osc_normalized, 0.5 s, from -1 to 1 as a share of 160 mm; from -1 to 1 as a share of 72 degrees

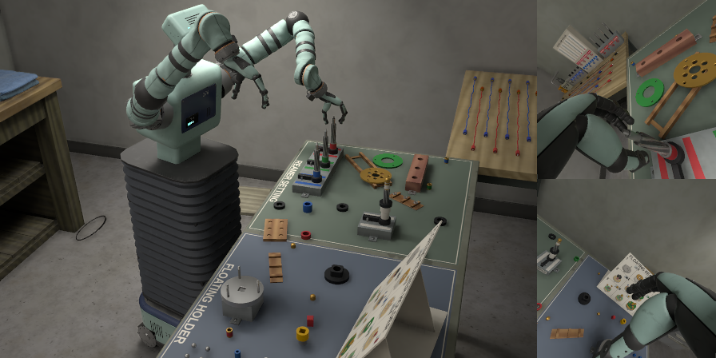R 579 -330 1366, 0 0 -100, 100 0 0, 81, tips 13 -10 103, 18 89 104, 3 90 105. L 486 284 1051, 0 0 -100, -75 -66 0, 38, tips 13 -14 104, 20 -65 105, 5 -64 105. Base. Camera 1468 -1499 1952, -51 71 -49, 82 57 -3

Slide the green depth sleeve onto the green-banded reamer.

[0.000, 0.000, 0.000, 0.000, 0.000, 0.000, -1.00, 0.000, 0.000, 0.000, 0.000, 0.000, 0.000, 0.000, 0.000, 0.000, -0.002, -0.006, 0.293, 0.000, 0.000, 0.000, 0.05, 0.000, 0.000, 0.000, 0.000, 0.000, 0.000, 0.000, 0.000, 0.000, 0.000, 0.000, 0.000]
